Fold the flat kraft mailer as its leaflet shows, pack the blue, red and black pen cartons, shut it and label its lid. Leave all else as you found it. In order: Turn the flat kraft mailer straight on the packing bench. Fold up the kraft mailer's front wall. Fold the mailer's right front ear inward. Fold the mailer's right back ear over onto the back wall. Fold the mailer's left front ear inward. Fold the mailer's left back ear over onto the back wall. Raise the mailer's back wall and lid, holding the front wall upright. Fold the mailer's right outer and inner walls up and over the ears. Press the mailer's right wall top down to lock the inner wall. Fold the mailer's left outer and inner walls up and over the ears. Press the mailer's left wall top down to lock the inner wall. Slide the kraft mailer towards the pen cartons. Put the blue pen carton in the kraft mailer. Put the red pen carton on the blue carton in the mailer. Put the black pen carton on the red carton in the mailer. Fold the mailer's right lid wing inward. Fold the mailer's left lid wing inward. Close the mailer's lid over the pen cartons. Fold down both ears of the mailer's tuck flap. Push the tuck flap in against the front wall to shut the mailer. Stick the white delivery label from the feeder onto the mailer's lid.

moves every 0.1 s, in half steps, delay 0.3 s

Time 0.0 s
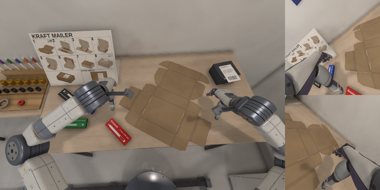C562 R578651317500600500495500600096t515488623i521606624m504606625r487607622l472604602e638649254 L465637323500600500505500400096t515512623i521394624m504394625r487393622l472396602e399628269

hold
R500498500 L500498500
R500490500e500490500 L500490500e500490500
R500478500e500478500 L500478500e500478500
R500466500e500466500 L500466500e500466500
R500458500e500458500 L500458500e500458500
R500448500e498452502 L500448500e502452502
R500442500e497448505 L500442500e502448502
R500444500e499450504 L500444500e500446502
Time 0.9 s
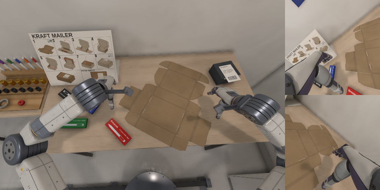C562 R578647317500600500495500600096t515488623i521606624m504606625r487607622l472604602e638645254 L465633323500600500505500400096t515512623i521394624m504394625r487393622l472396602e399625269

R500450500e500452502 L500450500e500450500
R500458500e500458500 L500458500e500458500
R500458500e500458500 L500458500e500458500
R500458500e500456500 L500458500e500458500
R500462500e502460498 L500462500e500460500
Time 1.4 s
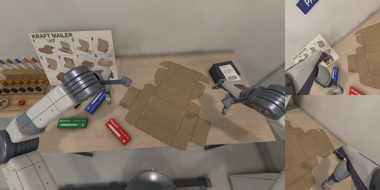C562 R578634317500600500495500600096t515488623i521606624m504606625r487607622l472604602e638633255 L465620323500600500505500400096t515512623i521394624m504394625r487393622l472396602e399612269

R500460500e500458498 L500460500e500460500
R500456500e500454500 L500456500e500454500
R500454500e500456500 L500454500e500456500
R500454500e500456500 L500454500e500454500
R500454500e500454500 L500454500e500454500
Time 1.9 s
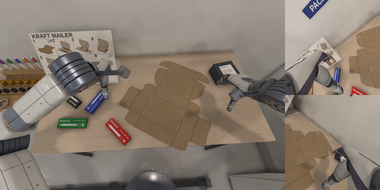C562 R578624317500600500495500600096t515488623i521606624m504606625r487607622l472604602e638623255 L465610323500600500505500400096t515512623i521394624m504394625r487393622l472396602e399602269

R500454500e500454500 L500456500e500454500
R500456500e500454500 L500456500e500454498
R500460500e500460500 L500460500e500460500
R500460500e500460500 L500458500e500460500
R500458500e500458500 L500458500e500460500
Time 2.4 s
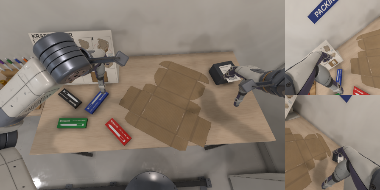C562 R578613317500600500495500600096t515488623i521606624m504606625r487607622l472604602e638611255 L465599323500600500505500400096t515512623i521394624m504394625r487393622l472396602e399591269

R500460500e500460500 L500460500e500460500
R500462500e500462498 L500464500e500462500
R500464500e501460496 L500464500e498460498
R500470500e503460493 L500468500e495462497
R500478500e503470495 L500478500e498474498
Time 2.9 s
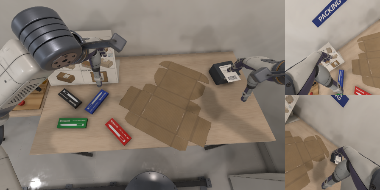C562 R578603317500600500495500600096t515488623i521606624m504606625r487607622l472604602e638601255 L465589323500600500505500400096t515512623i521394624m504394625r487393622l472396602e399581269

Le498488498
hold
hold
L500498500
hold
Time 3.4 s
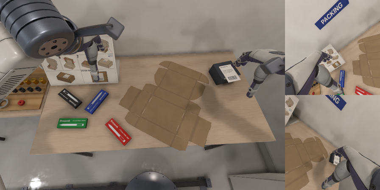C562 R578596316500600500495500600096t515488623i521606624m504606625r487607622l472604602e638593254 L465582323500600500505500400096t515512623i521394624m504394625r487393622l472396602e399573269

hold
B500497500
B500486500
B500470500
B500455500
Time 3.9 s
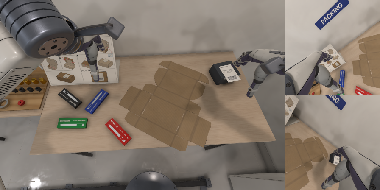C562 R578596317500600500495500600096t515488623i521606624m504606625r487607622l472604602e638593254 L465582323500600500505500400096t515512623i521394624m504394625r487393622l472396602e398573269

B500447500
B500446500
B500452501
B501465501
B501481500
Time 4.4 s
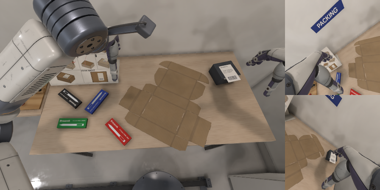C562 R595596317500600500495500600096t515488623i521606624m504606625r487607622l472604602e655593255 L481582323500600500505500400096t515512623i521394624m504394625r487393622l472396602e415573269

hold
hold
hold
hold
hold
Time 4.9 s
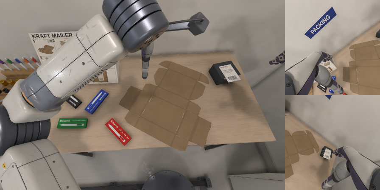C562 R612597319500600500495500600096t515488623i521606624m504606625r487607622l472604602e671593256 L498582325500600500505500400096t515512623i521394624m504394625r487393622l472396602e431573270

hold
hold
hold
hold
hold
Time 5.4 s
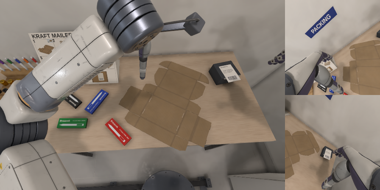C562 R611596319500600500495500600096t515488623i521606624m504606625r487607622l472604602e670593256 L497582325500600500505500400096t515512623i521394624m504394625r487393622l472396602e431573270

hold
E510502
E533507
E559512
E574515
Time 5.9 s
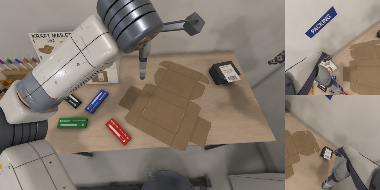C562 R611596318500600500495500600096t515488623i521606624m504606625r487607622l472604602e670593256 L497582324500600500505500400096t515512623i521394624m504394625r487393622l472396602e431573270

E567513
hold
hold
hold
hold
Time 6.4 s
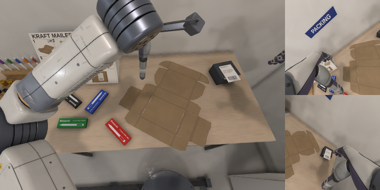C562 R611596318500600500495500600096t515488623i521606624m504606625r487607622l472604602e670593256 L497582324500600500505500400096t515512623i521394624m504394625r487393622l472396602e431573270

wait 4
R496502500500500502500
R488506499497502508500
R480512496496504516500e503504494
R471516492493506523500e505502491
R461520489490506531500e505504489
